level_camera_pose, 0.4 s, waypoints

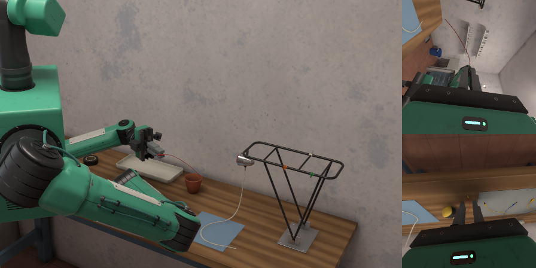R -168 1003 1499, 18 87 46, -93 0 36, 18. L -114 780 1530, 62 -1 -78, -1 -100 1, 5. Camera 1796, 1 42 91, 100 -3 0
R458751625518587546407500536018 L471695632562499422499400501005

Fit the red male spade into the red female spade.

R460756629517587547406500535018 L471695632562499422499400501000
